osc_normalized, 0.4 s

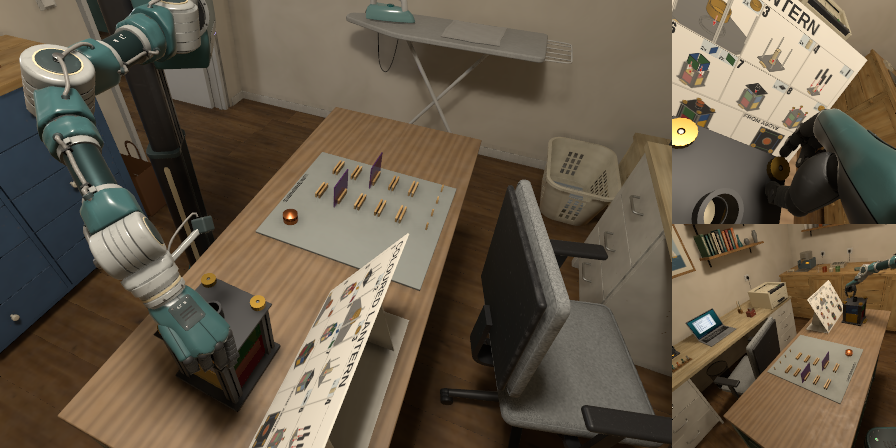R 152 -823 182, 0 0 -100, 71 -71 0, 19, tips 15 23 124, 15 71 125, 6 44 72, -9 33 67, -20 39 58. Base. Camera 289 -1145 769, 10 71 -70, 99 -13 2

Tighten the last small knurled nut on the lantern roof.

[0.000, -0.003, 0.003, -0.012, -0.005, 0.015, 0.68, 0.001, 0.037, 0.000, 0.001, -0.024, 0.000, 0.000, -0.001, 0.012, -0.006, 0.042, -0.005, -0.007, 0.000, 0.013, 0.000, 0.000, 0.000]
